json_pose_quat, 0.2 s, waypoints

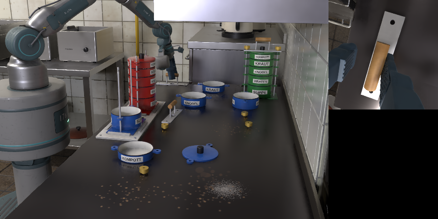R 565 487 43, 19 15 -97, -9 -98 -17, 40. Base. Camera 770 -1426 505, -12 94 -32, 99 13 0
{"arm": {"position": [0.565, 0.487, 0.043], "rotation": [0.079, -0.991, 0.054, -0.091], "gripper": 0.040}, "base": [0.000, 0.000, 0.000]}

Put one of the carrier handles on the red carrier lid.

{"arm": {"rotation": [0.078, -0.991, 0.058, -0.090], "gripper": 0.000}}
